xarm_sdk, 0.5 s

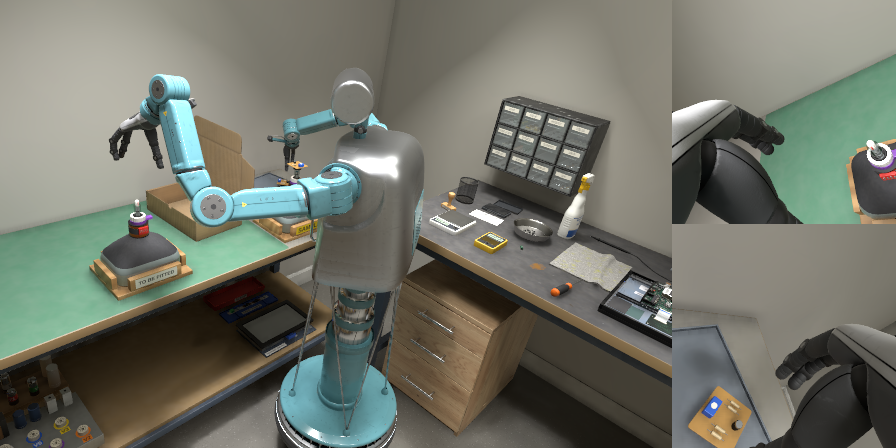R 490 -572 110, 0 -1 -100, 21 -98 1, 68, tips 15 5 124, 24 88 126, 6 88 125. L 551 352 420, 0 0 -100, -100 0 0, 96, tips 15 12 123, 21 -106 124, 4 -106 125. Base. Camera -203 1334 909, 20 -86 -47, -95 -29 12
right.set_servo_cartesian([490.4, -571.8, 110.4, 179.5, 0.0, 11.9])
right.set_gripper_position(601)
right.move_thumb(15.3, 5.3, 124.4)
right.move_index(23.8, 87.9, 125.5)
right.move_middle(6.0, 88.5, 125.3)
left.set_servo_cartesian([551.4, 351.8, 419.7, -180.0, 0.0, -90.0])
left.set_gripper_position(850)
left.move_thumb(15.2, 12.0, 123.1)
left.move_index(21.2, -105.7, 124.2)
left.move_middle(4.1, -106.2, 125.3)
base.move(0.0, 0.0, 0.0)

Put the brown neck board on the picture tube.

right.set_servo_cartesian([503.1, -575.0, 64.5, 179.3, 0.1, 13.3])
right.set_gripper_position(599)
right.move_thumb(15.4, 5.4, 124.4)
right.move_index(23.7, 88.7, 125.5)
right.move_middle(6.0, 88.7, 125.3)
left.set_servo_cartesian([551.4, 351.7, 419.7, -180.0, 0.0, -90.0])
base.move(0.1, 0.2, 0.0)
